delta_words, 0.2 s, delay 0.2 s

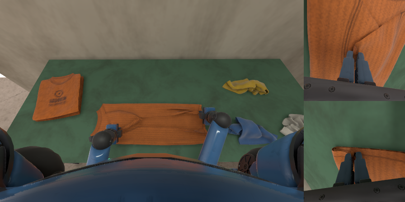R 314 711 316, 0 85 53, 0 53 -85, 9. L -199 704 207, 0 89 45, 0 -45 89, 9. Base. Head 0 60. Camera 1560, 0 87 50, 100 0 0

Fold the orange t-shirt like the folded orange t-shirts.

R up 1 open 10 L right 0 open 9
